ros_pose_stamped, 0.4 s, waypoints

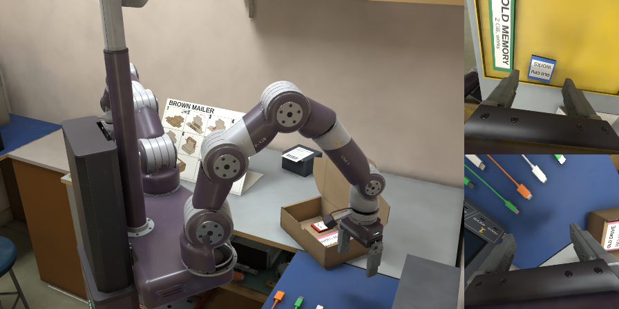R 405 -306 141, 1 0 -100, -3 100 0, 92. L 43 689 72, 0 2 -100, 82 58 1, 74. Camera -271 -989 874, 40 81 -44, 90 -44 -1
right_pose: {position: {x: 0.4054, y: -0.3063, z: 0.1411}, orientation: {x: -0.014, y: 1.000, z: 0.000, w: 0.005}}
right_gripper: {position: 0.0919}
left_pose: {position: {x: 0.0426, y: 0.6887, z: 0.0721}, orientation: {x: -0.460, y: -0.888, z: -0.008, w: 0.006}}
left_gripper: {position: 0.0741}

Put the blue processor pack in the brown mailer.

right_pose: {position: {x: 0.4054, y: -0.3064, z: 0.1411}, orientation: {x: -0.014, y: 1.000, z: 0.000, w: 0.005}}
left_pose: {position: {x: 0.0387, y: 0.6905, z: 0.0199}, orientation: {x: -0.483, y: -0.876, z: 0.003, w: -0.001}}
